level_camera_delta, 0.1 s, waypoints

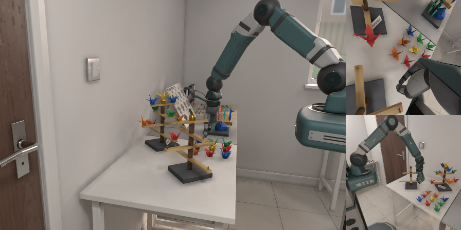R 163 365 1158, -24 80 -55, 31 60 74, 0, tips 16 38 122, 17 53 123, 6 43 73. Base. Camera 506, 1 23 97, 100 -3 0

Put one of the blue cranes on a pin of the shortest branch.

R510507498500521500500t500499501i499503501m500500500 B500500500
